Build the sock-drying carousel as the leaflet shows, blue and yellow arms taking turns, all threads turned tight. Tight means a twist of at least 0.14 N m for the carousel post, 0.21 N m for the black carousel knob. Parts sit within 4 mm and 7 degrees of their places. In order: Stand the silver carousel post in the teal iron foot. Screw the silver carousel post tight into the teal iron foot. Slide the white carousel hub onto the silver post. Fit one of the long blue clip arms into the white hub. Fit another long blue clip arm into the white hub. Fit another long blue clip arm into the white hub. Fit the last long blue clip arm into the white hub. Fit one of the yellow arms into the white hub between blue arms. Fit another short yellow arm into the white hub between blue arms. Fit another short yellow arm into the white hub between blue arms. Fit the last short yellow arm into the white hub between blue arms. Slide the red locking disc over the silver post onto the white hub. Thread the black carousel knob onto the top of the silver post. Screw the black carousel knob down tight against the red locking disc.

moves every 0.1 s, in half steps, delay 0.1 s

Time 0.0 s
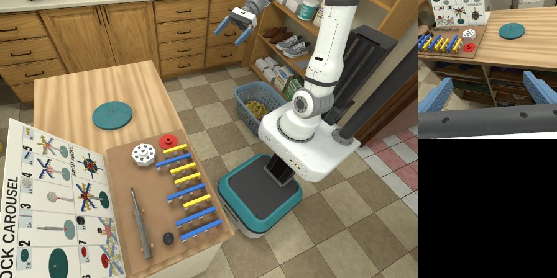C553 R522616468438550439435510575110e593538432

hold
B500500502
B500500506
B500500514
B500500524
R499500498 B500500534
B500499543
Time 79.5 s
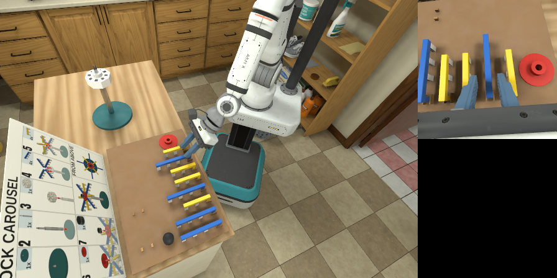C553 R488663359444579474458500591030e549540419

R492540496
R492550496
R496538498
R501520502
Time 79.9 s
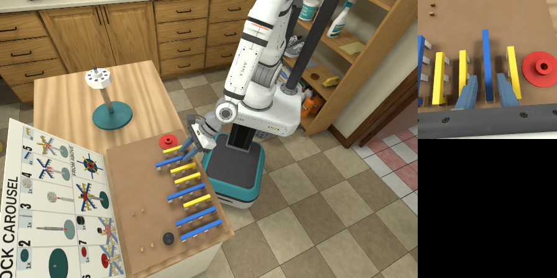C553 R487669358444579474458500591030e545543414

R501508502
hold
R500500500500500500470
hold
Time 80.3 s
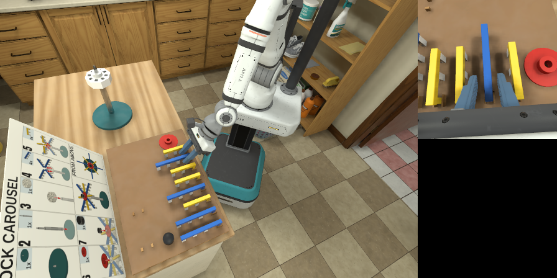C553 R487672358444579474458500591030e544544411

hold
hold
hold
hold
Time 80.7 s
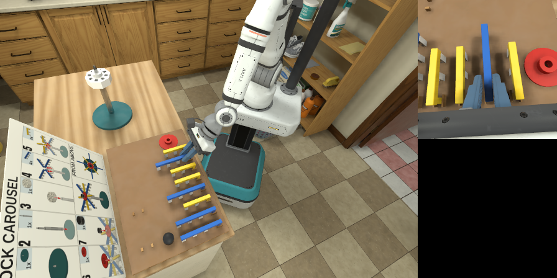C553 R487672358444579474458500591012e544544411

hold
hold
R500476500
R498452501498502501500
R497422502496504505500
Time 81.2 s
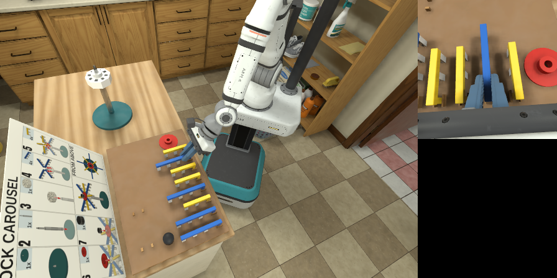C553 R487671358444579474458500591011e544543412

R493404505495508511500
R482394513494514516500
R470392523491520519500
R455398534491524519500
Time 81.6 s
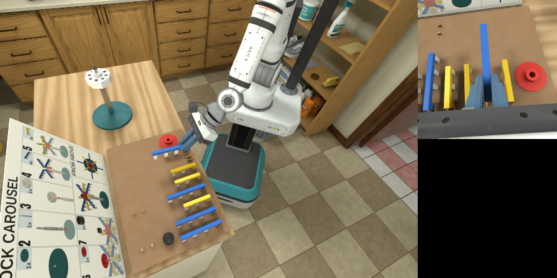C553 R486653359438574475463500593011e553538425

R445404541494530516500
R440410547495532513500
R440410550495534511500
R439412552494534509500
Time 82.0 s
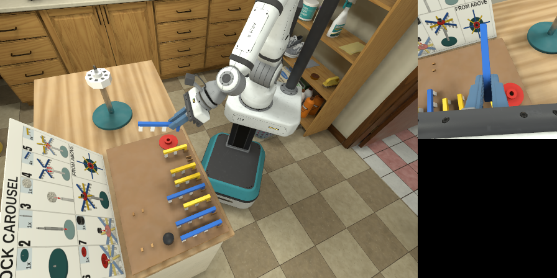C553 R476634367426566484481502598011e558535436

R439414552495536506500
R436424555497538502500
R432432560497538500500
R429446562498538497500
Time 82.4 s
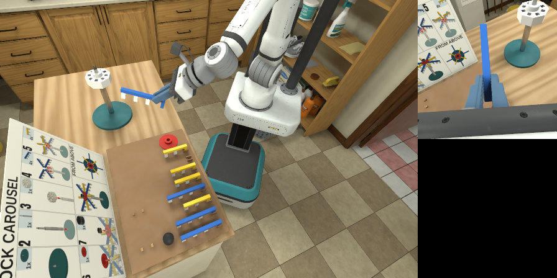C553 R463617377422563501505505600011e560535440

R427460566500538493500
R425476567500538490500
R425486567501538487500
R425496567499536484500
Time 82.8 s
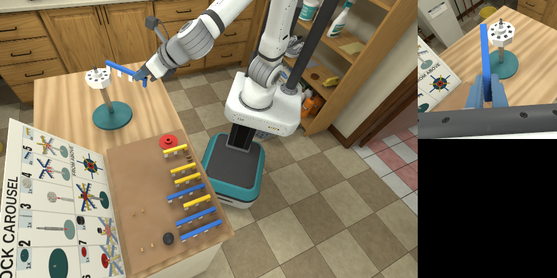C553 R449608390428566520531505595011e555535437

R425500564497534482500
R432504560497530482500
R441502551497526485500
R453500540498518490500
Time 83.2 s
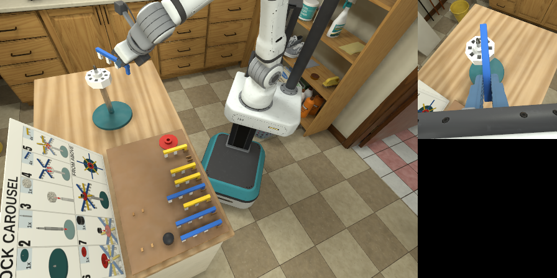C553 R434608403443575534553501585011e542538432

R465500530498510497500
R480500517499504498500
R491498509
hold
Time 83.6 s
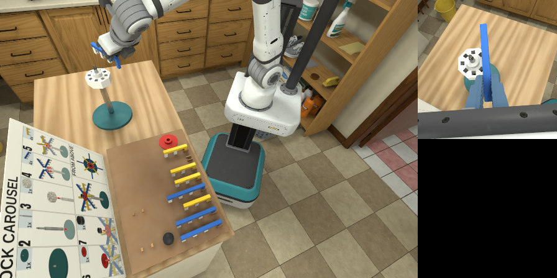C553 R426608409450578538560500580011e535541431

hold
hold
R478502510
R454506522
R430510537
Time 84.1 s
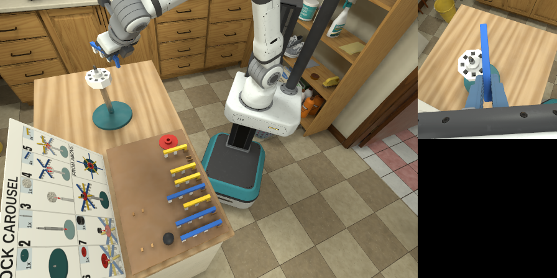C553 R425608410450578538560500580011e534541431

R419510542501500502500
R415512542
R415520535
R426534520
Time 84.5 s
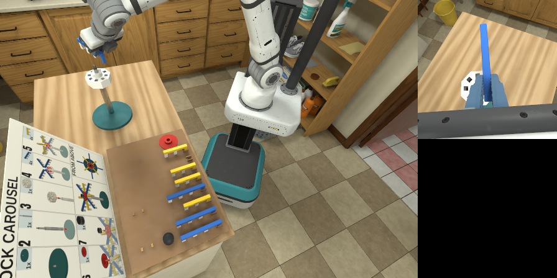C553 R410610418450578538560500580011e523545430

R443544506
R466548497
R485542496
R499532498
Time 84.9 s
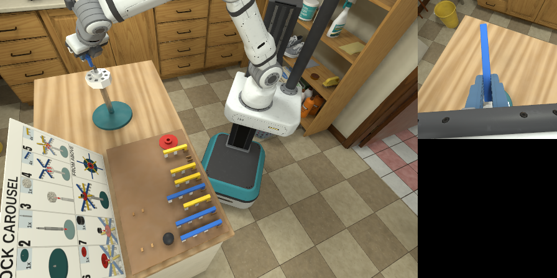C553 R398618420450578538560500580011e513552428

R502522499
R502514499
hold
hold
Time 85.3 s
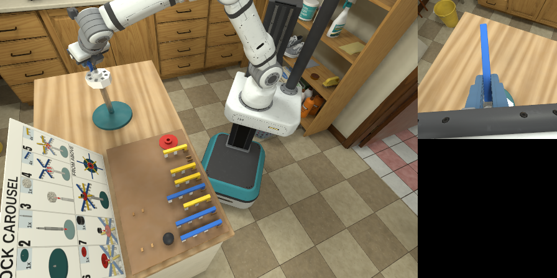C553 R398624420450578538560500580011e511553428

hold
R500508500
R500518500
R500524500
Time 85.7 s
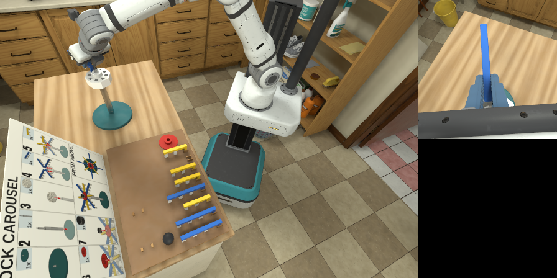C553 R398625420450578538560500580011e511553428

R498522501500500500515
R500512500
hold
hold
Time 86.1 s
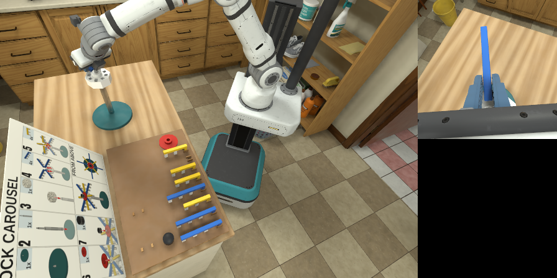C553 R398628420450578538560500580018e510554427

hold
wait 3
R488492494500490500500
R476486487500478500500
R471488479500470500500
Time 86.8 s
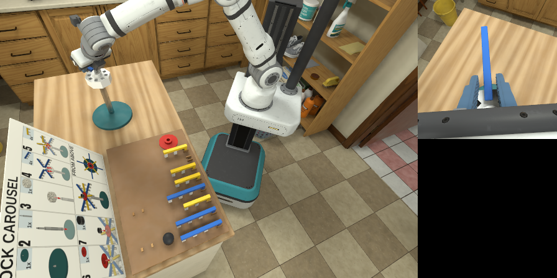C553 R397628419449578537559500581026e510554427

R473494472500468500507
R476500463500468500500
R483500458500470500512
R495500455500470500500
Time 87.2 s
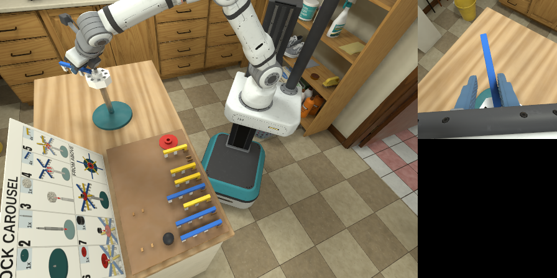C553 R392626414443578526540500591033e510554428

R507500454498470501500
R515500458498468501500
R516498464500468500500
R518500470500468500500
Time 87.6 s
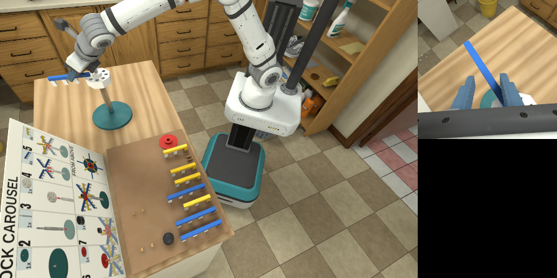C553 R392627405438577513520500598038e512553428

R520500473500470500500
R521500478500470500500
R519500482500472500500
R512500489500480500500
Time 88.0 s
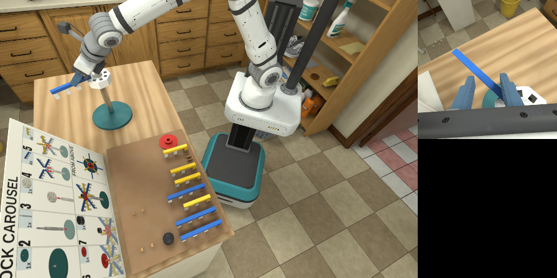C553 R396626399437577500499500600038e516550429

hold
hold
hold
R501474502
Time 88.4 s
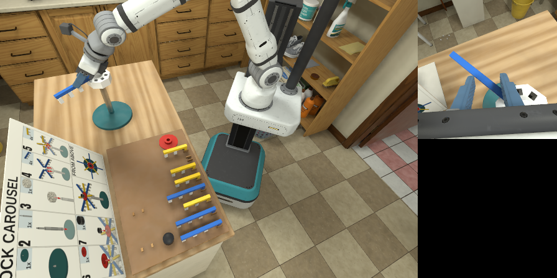C553 R397626398437577494490500600038e517549430

R506448498499500498492
R527434483500496500500
R554446465500494500500
R578468448500492500500
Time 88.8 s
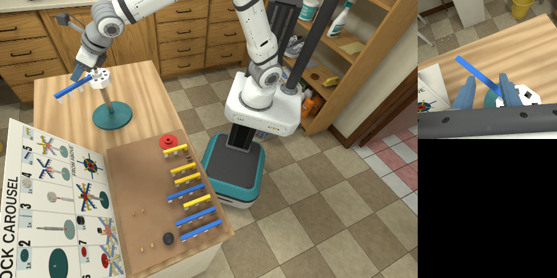C553 R399619397437578493490500599031e520547431

R591486439500492500500
R597498437500492500500
R598500434500492500500
R596504435499492498500
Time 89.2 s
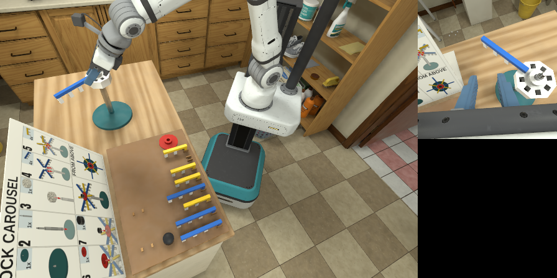C553 R416614386437577490484500599030e533541431

R596510435499490498500
R596520438499490498500
R596530438500492500500
R590542440500492500500
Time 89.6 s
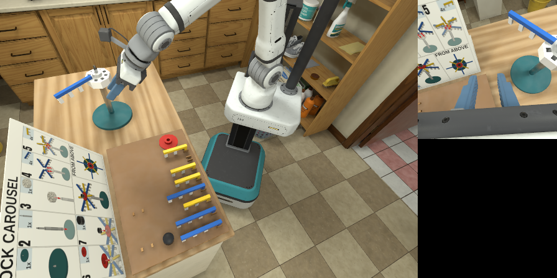C553 R435616373438577486478500598030e543538432

R586552442500492500500
R585558443500492497500
R585560443500492497500
R583560444499490498500
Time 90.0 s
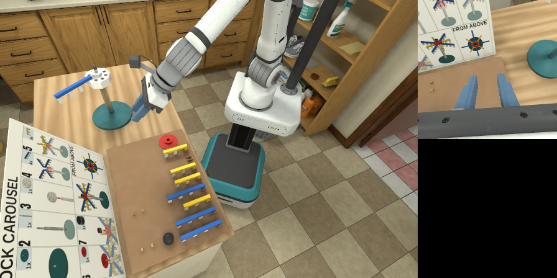C553 R453626361439577483473500596030e548538430

R583560444500490500500
R583560444500492500500
R585560443500492500500
R585562443499492498500
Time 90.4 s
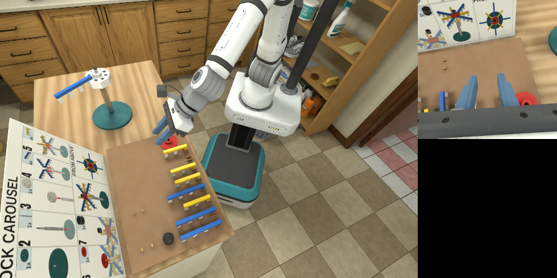C553 R470638350440577480468499595030e549539424

R584560446499490498500
R583560444499492498500
R581558445500492500500
R573556451500492500500
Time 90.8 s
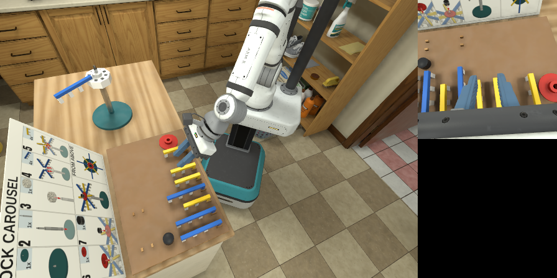C553 R487650339442578476462500593030e551541415

R562550459500492500500
R545542471
R532532480499498498500
R518520490499498498500
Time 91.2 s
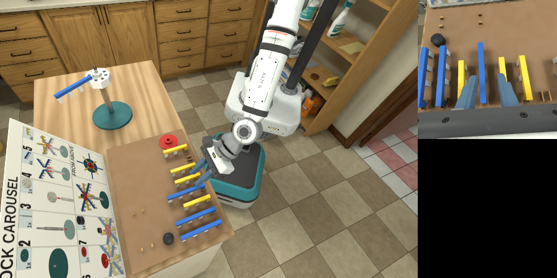C553 R500660331442577474458499591030e552545405

R507508495
R502502499
hold
hold
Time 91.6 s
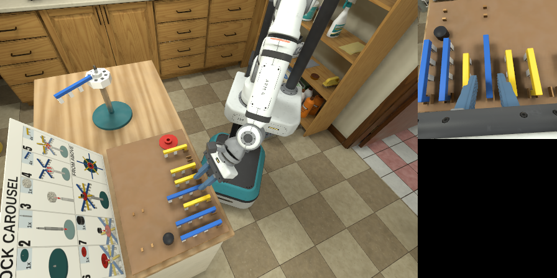C553 R502663329443578473457500590030e553546403

hold
R494522499
R490542497
R490550497500502500500
